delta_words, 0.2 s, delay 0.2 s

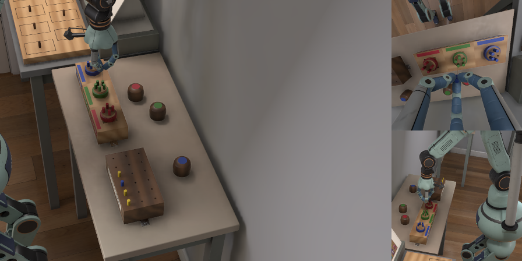R -187 1251 1432, 0 100 -2, 38 1 93, 4, tips 0 -10 146, 9 5 146, -8 5 146. Base. Camera 1427, 5 72 69, 100 -7 0

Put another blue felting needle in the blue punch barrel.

R left 33 down 1 away 95 tipaway 1 ccw 8 close 4t500508496i490494493m511495493 B500500500
